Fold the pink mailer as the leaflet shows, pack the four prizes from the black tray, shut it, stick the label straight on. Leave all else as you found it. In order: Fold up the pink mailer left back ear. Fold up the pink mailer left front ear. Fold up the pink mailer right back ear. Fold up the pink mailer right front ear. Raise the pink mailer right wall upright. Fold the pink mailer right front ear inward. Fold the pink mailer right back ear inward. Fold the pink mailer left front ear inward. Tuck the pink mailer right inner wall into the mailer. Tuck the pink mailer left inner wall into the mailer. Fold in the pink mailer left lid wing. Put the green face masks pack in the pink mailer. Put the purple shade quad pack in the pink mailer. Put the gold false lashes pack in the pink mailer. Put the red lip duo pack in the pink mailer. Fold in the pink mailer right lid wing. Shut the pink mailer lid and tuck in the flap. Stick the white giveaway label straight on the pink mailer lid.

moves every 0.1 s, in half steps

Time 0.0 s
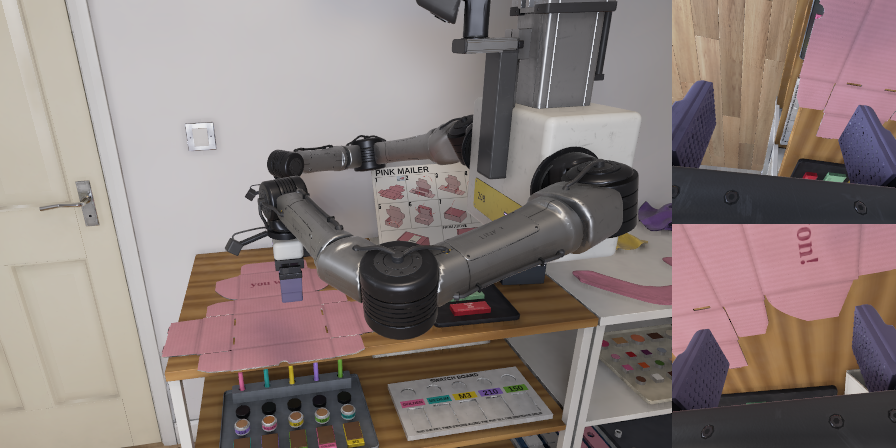C521 R465627557500600500485500599094e523589614 L473617459500600500485500599094e517581390

hold
R500498500 L500498500
R500492500e500492500 L500492500e500492500
R500482500e500482500 L500482500e500482500
R500474500e500472500 L500474500e500474500
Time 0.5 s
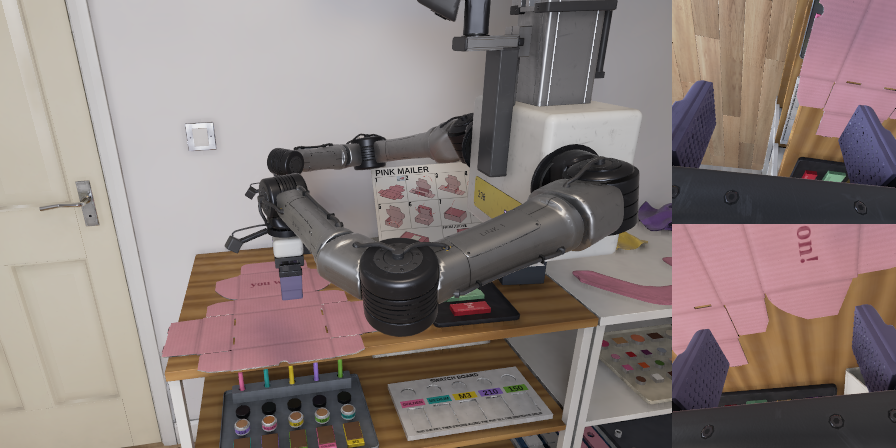C521 R465625557500600500485500599094e523588614 L473615459500600500485500599094e517579390

R500466500e500466500 L500468500e500466500
R500460500e500460500 L500460500e500460500
R500452500e500456500 L500452500e500456500
R500446500e498452500 L500446500e500452500
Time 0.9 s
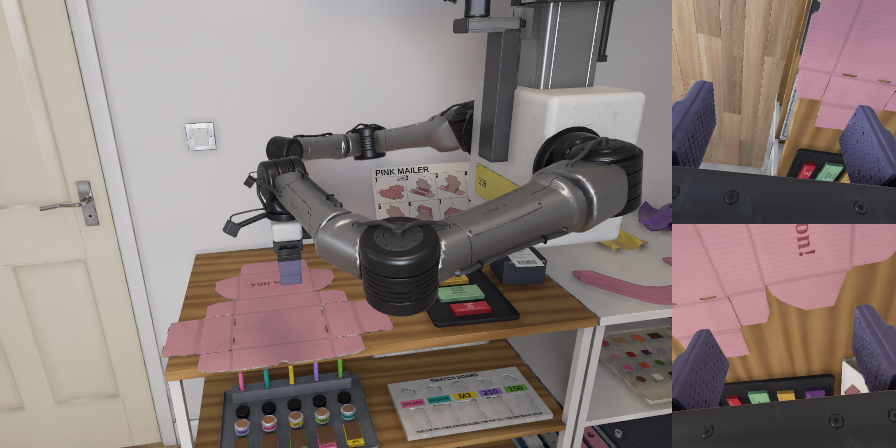C521 R465616557500600500485500599094e523580614 L473606459500600500485500599094e517571390

R500448500e498454500 L500448500e500452500
R500456500e500458500 L500454500e500456500
R500460500e500458500 L500458500e500458500
R500460500e500458500 L500460500e500458500
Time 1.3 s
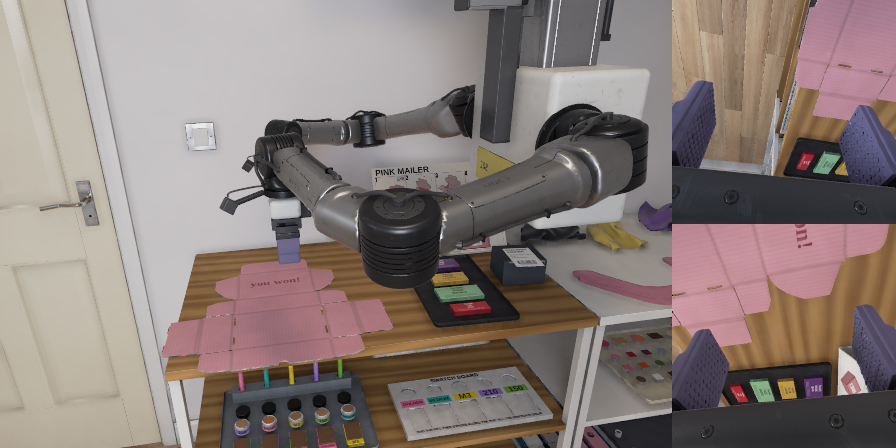C521 R465606557500600500485500599094e523570614 L473596459500600500485500599094e517561390

R500460500e500458500 L500462500e500458500
R500458500e500458500 L500458500e500458500
R500460500e500460500 L500458500e500460500
R500460500e500460500 L500460500e500460500
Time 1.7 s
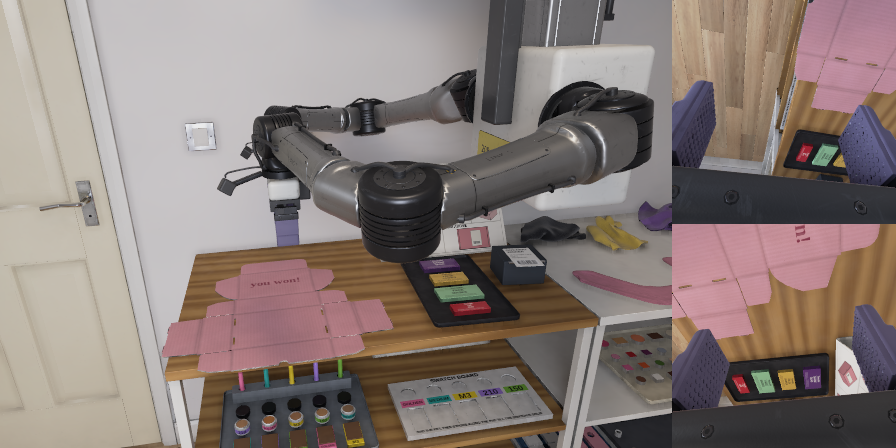C521 R465597557500600500485500599094e523561614 L473587459500600500485500599094e517552390

R500462500e500460500 L500462500e500460500
R500462500e500460500 L500462500e500460500
R500462500e500462500 L500462500e500462500
R500460500e500462500 L500460500e500462500
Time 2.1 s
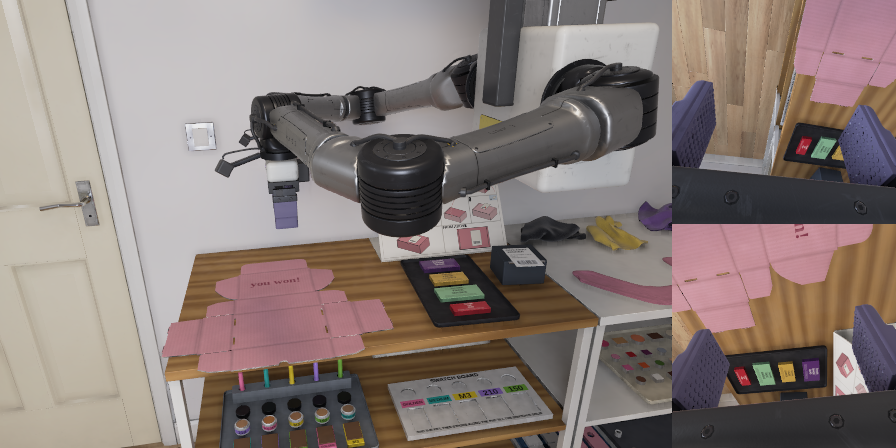C521 R465589557500600500485500599094e523553614 L473579459500600500485500599094e517544390

R500460500e500462500 L500460500e500462500
R500460500e500462500 L500460500e500460500
R500462500e500462500 L500462500e500462500
R500462500e500462500 L500462500e500462500
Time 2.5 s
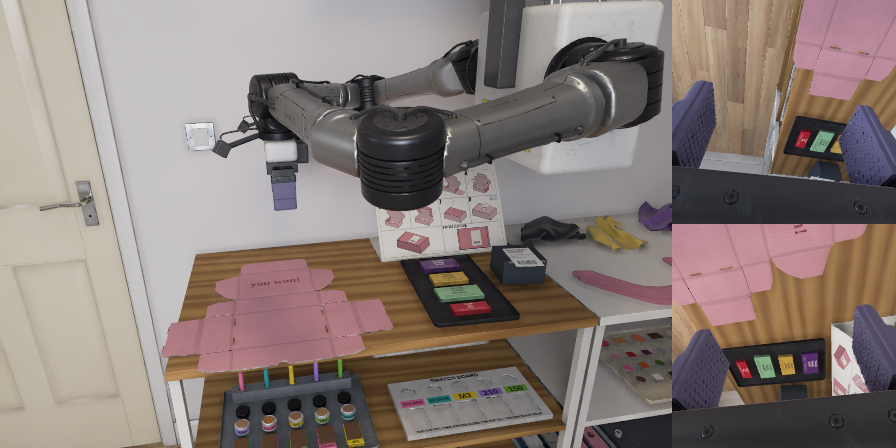C521 R465580557500600500485500599094e523545614 L473570459500600500485500599094e517535390

R500464500e500462500 L500464500e500462500
R500464500e500462500 L500464500e500462500
R500462500e500462500 L500460500e500462500
R500462500e500462500 L500462500e500462500
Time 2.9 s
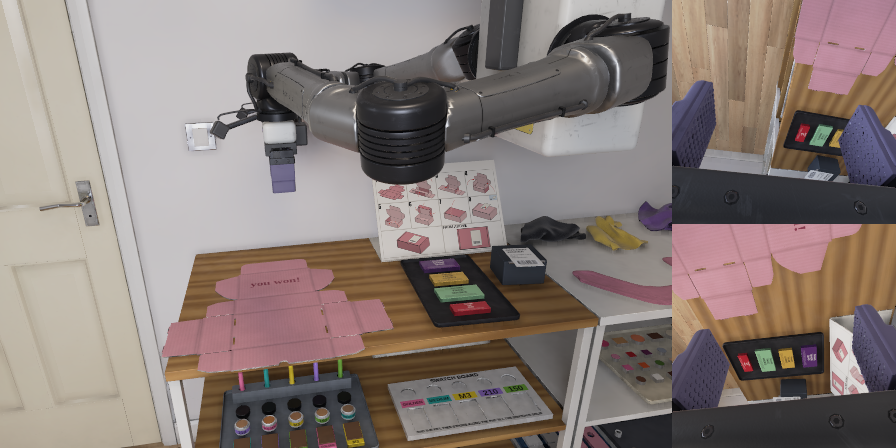C521 R465573557500600500485500599094e523536614 L473562459500600500485500599094e517527390

R500462500e500462500 L500462500e500462500
R500462500e500462500 L500464500e500462500
R500460500e500462500 L500462500e500462500
R500464500e500462500 L500464500e500464500
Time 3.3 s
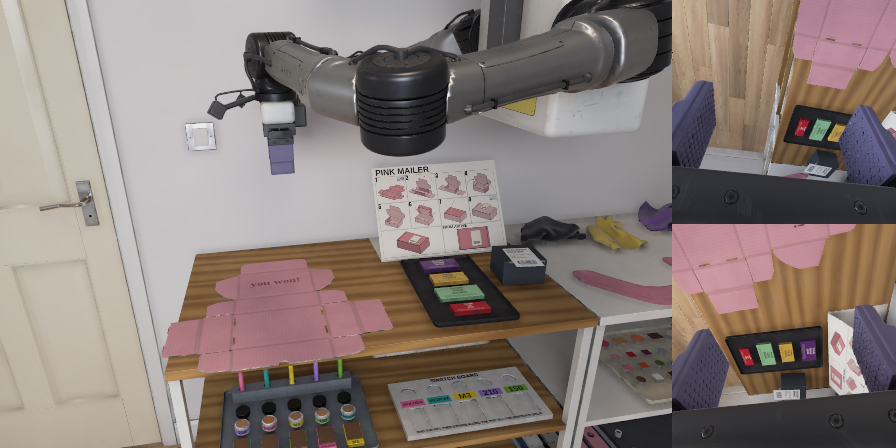C521 R465564557500600500485500599094e523528614 L473554459500600500485500599094e517519390

R500464500e500462500 L500462500e500464500
R500464500e500462500 L500462500e500462500
R500462500e500462500 L500462500e500462500
R500466500e502464500 L500468500e500464500
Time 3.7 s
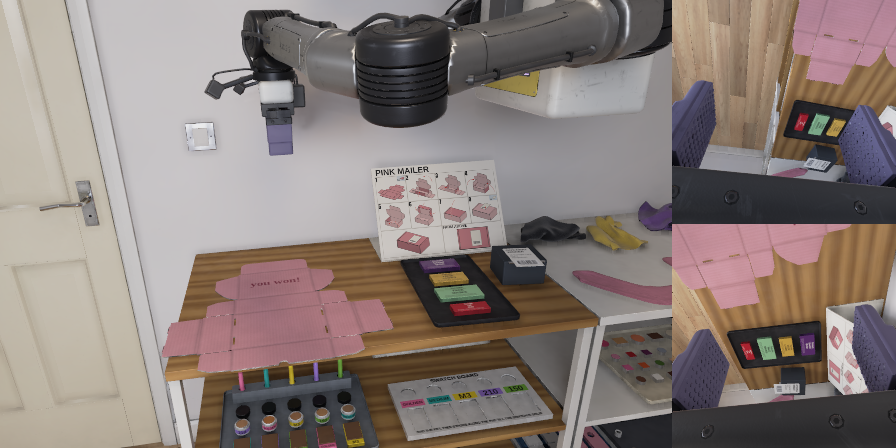C521 R465556557500600500485500599094e523520614 L473546459500600500485500599094e517511390

R500474500e502466500 L500474500e502468500
R500484500e502476500 L500482500e500478500
R500492500
hold
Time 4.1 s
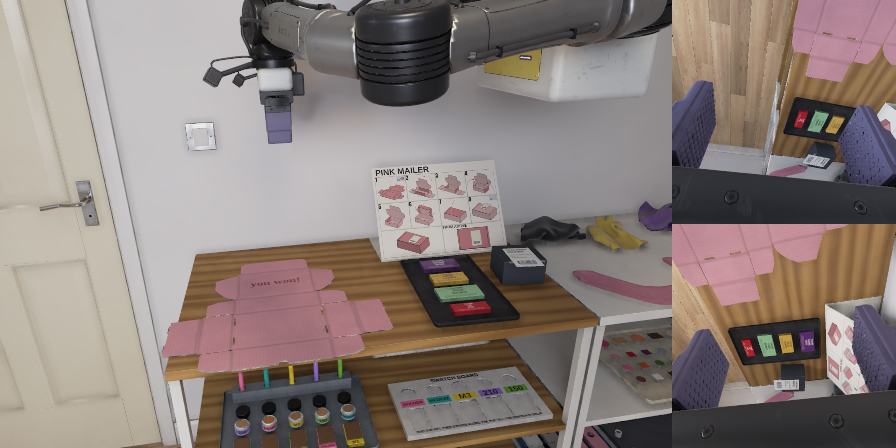C521 R465553557500600500485500599094e523515614 L473543459500600500485500599094e517507390

hold
hold
hold
R529522487500498500500 L531524491500498500500
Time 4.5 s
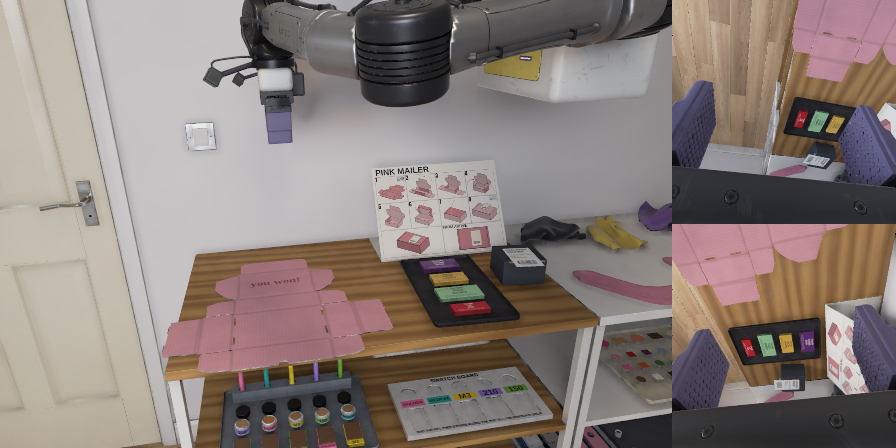C521 R465553557500600500485500599094e523515614 L473543459500600500485500599094e517507390

R557546473 L562548479
R573560466500496500500 L581562473500498500500
R567556466 L576558477500496500500
R567556466500496500500 L576560477
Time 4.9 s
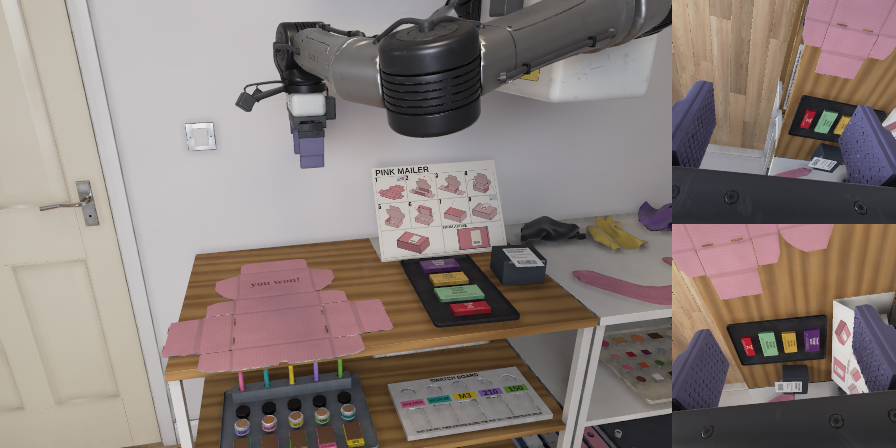C521 R478563551500600500483500599094e527520616 L488554454500600500483500599094e524515381

R569558466 L579560475500498498500
R569556466500496498500 L579560475500498500500
R567556466 L576558477500496500500e544528462
R567556466500496500500 L576558477e545528464
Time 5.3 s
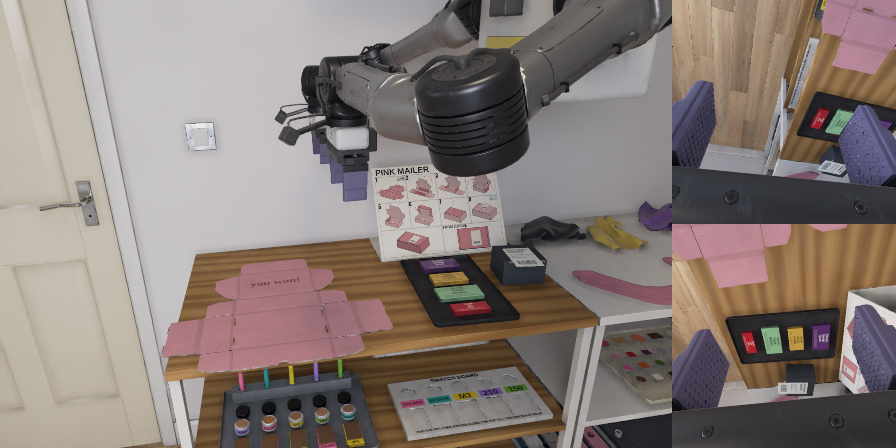C521 R492575543500600501481500598094e530526615 L504567449500600500481500598094e533522372

R567556466 L577558475500496500500e547528466
R569556468500496500500 L577560475
R569556468 L577560475500498498500
R569556466498496500500 L576560477500496498500
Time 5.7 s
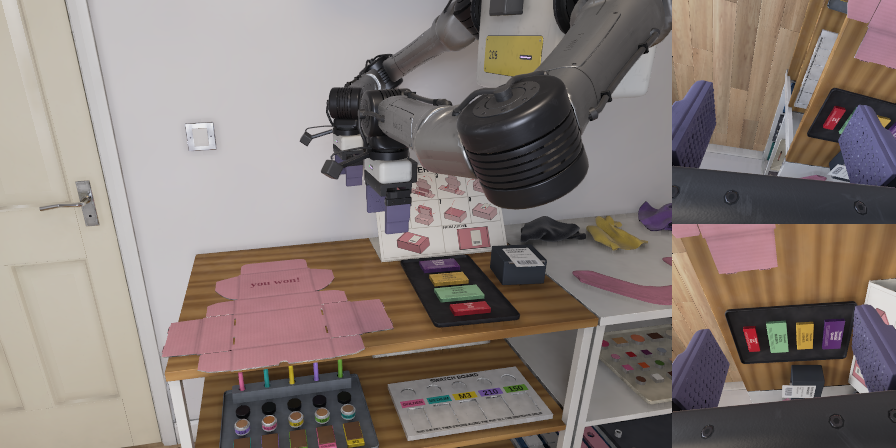C521 R507588536500600500478500598094e533534613 L520579443500600500479500598094e544528365

R569556466 L576560477
R567556466500496500500 L577558475500496500500
R567556466500496500500 L577558475
R569556466500496500500 L579560475500498500500
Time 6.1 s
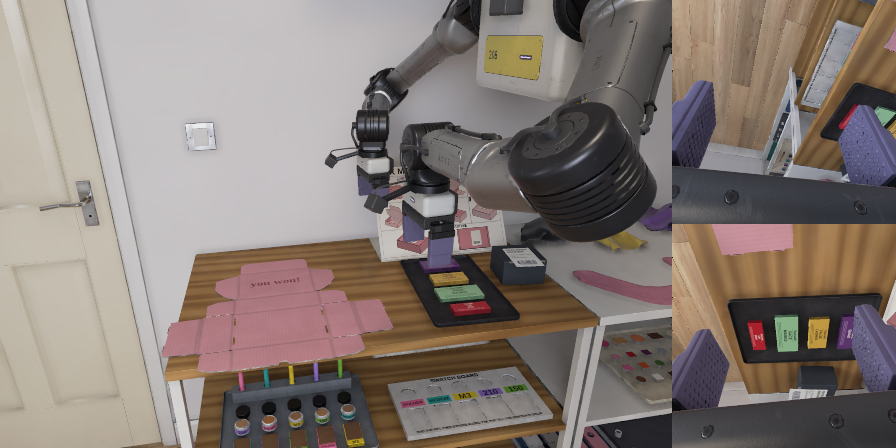C521 R521600529500600500476500597094e536543609 L537592438500600500476500597094e556535359

R569556468500496500500 L576560477500498500500e556518479
R567556468 L576558477500496500500e554514481
R567556466500496500500 L577558475500496500500
R569556466e521544468 L579560475500496500500
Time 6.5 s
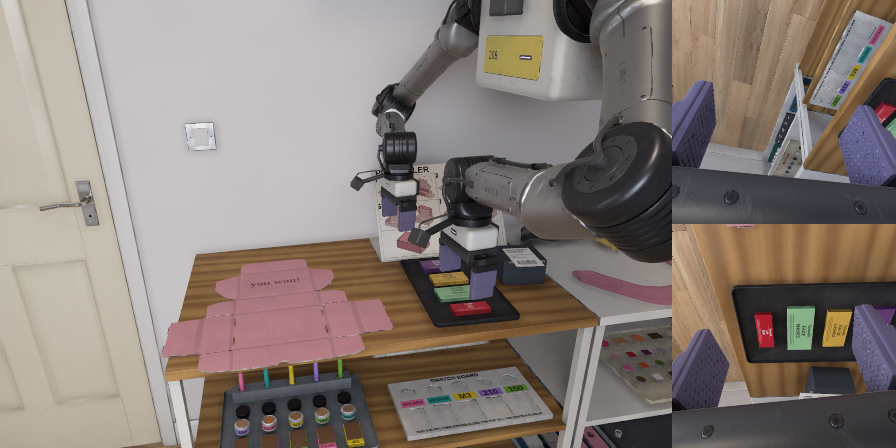C521 R536612522500600500473500596094e541554602 L553605433500600500474500597094e568538355

R565552470500496500500 L577560475
R540532481 L576558477500498500500
R515512493 L572554478500498500500
L545534486500498500500
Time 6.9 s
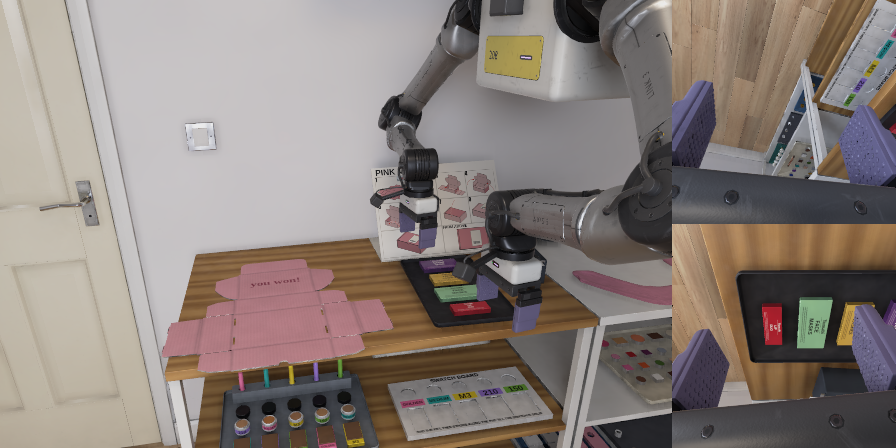C521 R545619517499600500471500596094e544560598 L569617428500600500472500596094e581541352

hold
hold
L498500500
hold
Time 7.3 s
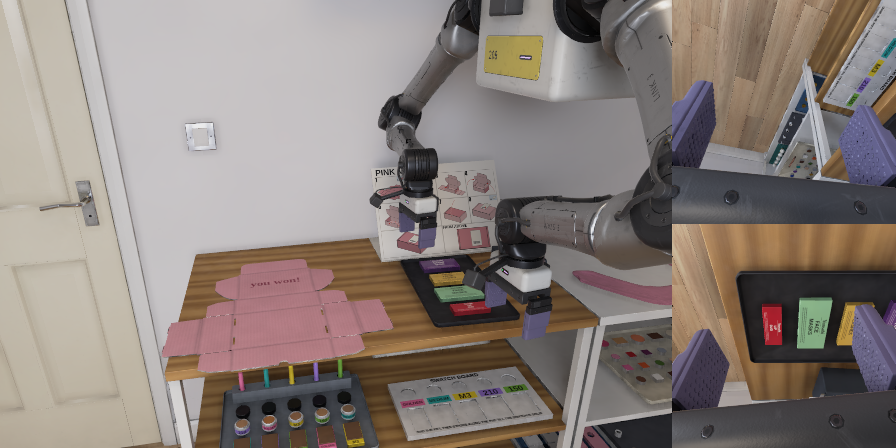C521 R545619517500600500471500596094e544560598 L571619427500600500472500596094e582541352

Le514506501
L500500502e536514501
Le550518502
L500500500e550518504
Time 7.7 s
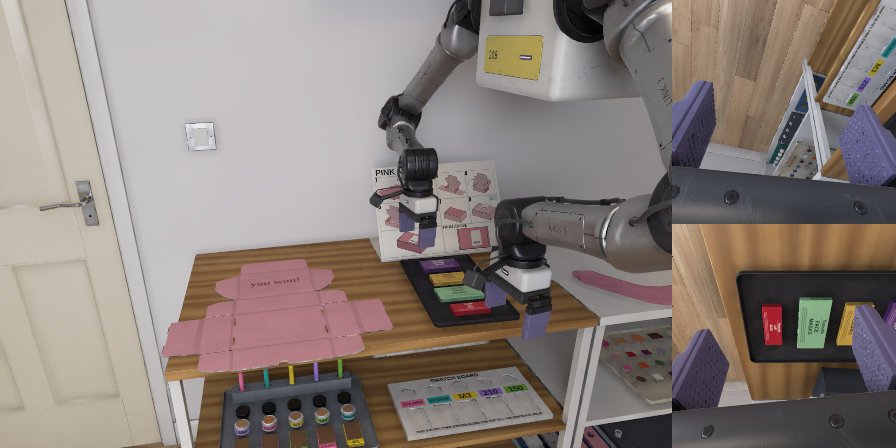C521 R545619517500600500471500596094e544559598 L571619427500600500472500596094e588544352

Le550518506
Le549518508
Le549518510
Le551520513
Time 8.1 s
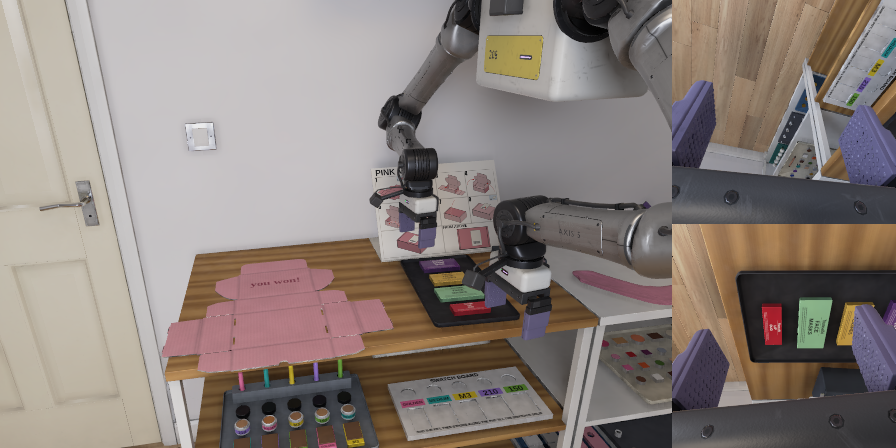C521 R545619517500600500471500596094e544559598 L571619427500600500472500596094e598547354

Le551520515
Le551518519
Le550518521
Le552520525
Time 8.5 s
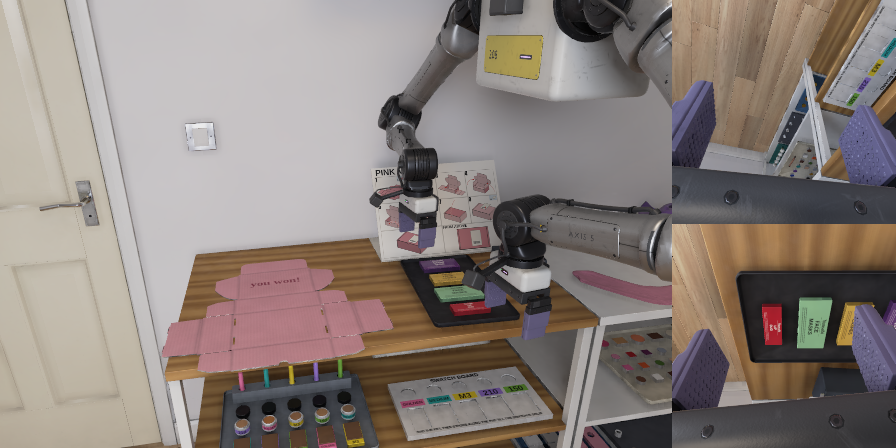C521 R545619517500600500471500596094e544559598 L571619427500600500472500596094e609551358

Le554522527
Le553522531
Le546518528
hold
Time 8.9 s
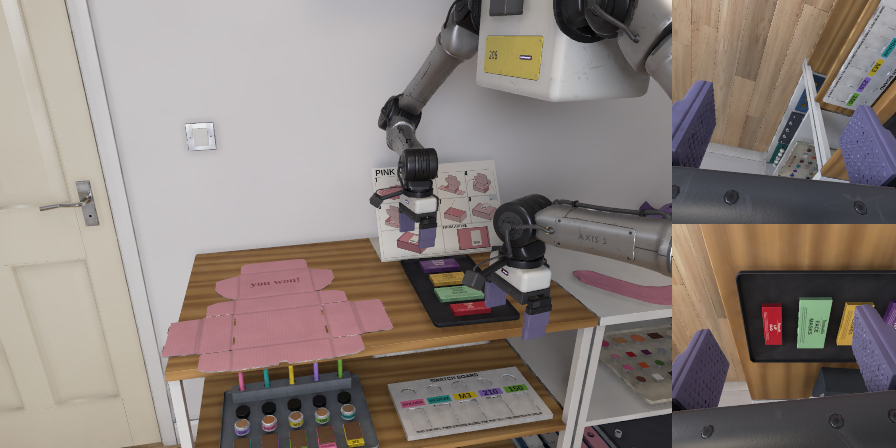C521 R545619517500600500471500596094e544559598 L571619427500600500472500596094e620556364

hold
hold
hold
R501498494498500500500
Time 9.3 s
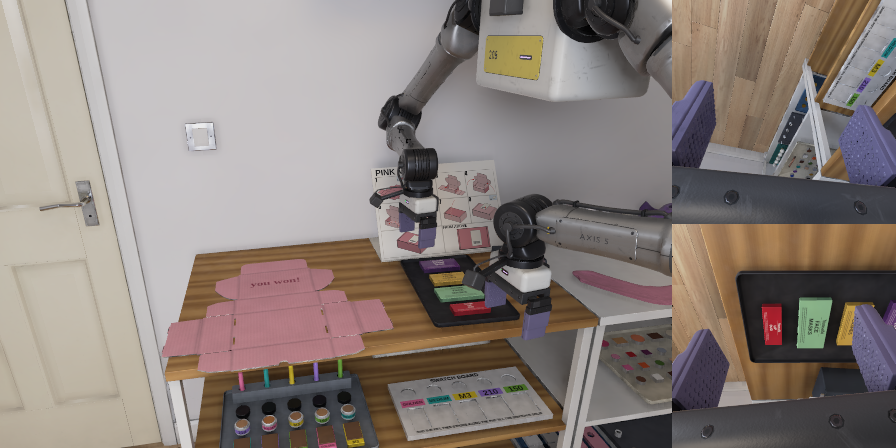C521 R545619517500600500471500596094e544559598 L571619427500600500472500596094e621556364

R499496484496498502500e515514493
R499494472494494501500e529526487
R497492464492492503500e540534480
R494490459491492505500e550540476
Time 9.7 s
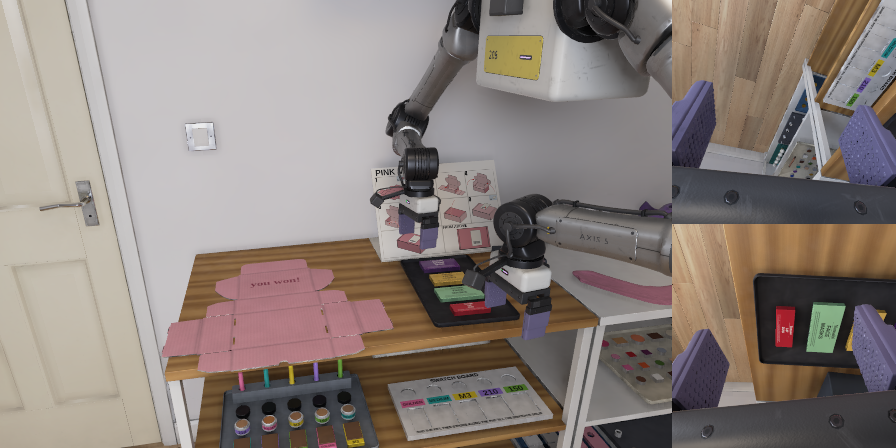C521 R544617511498600495467504594094e549564595 L571619427500600500472500596094e621556364

R493490463491494505500e565544472
R493490469493496505500e577544471
R492492479495498506500e587542470
R493496493e593538468
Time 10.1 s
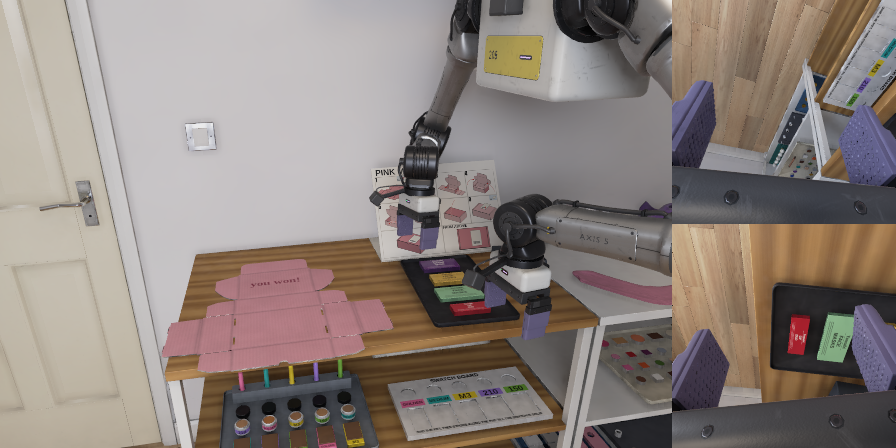C521 R542615505495599490465507593094e565573589 L571619427500600500472500596094e621556364

R495502508502504500500e597530469
R500506522506506499500e597522471
R505510533508506499500e595514474
R508512541508506497500e586508478
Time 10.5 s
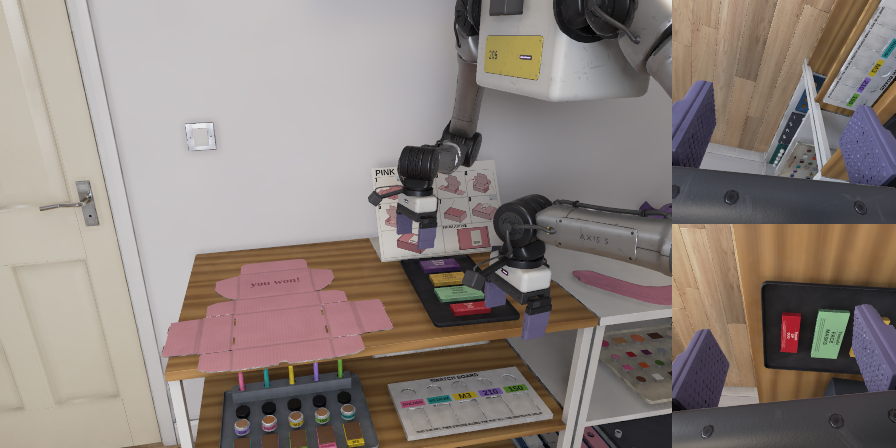C521 R543617511496600495468504595094e585578583 L571619427500600500472500596094e621556364

R511512539509506495500e572504480
R511510533509504495500e556502483
R510508525506504497500e537500489
R505504514504502498500e521498494
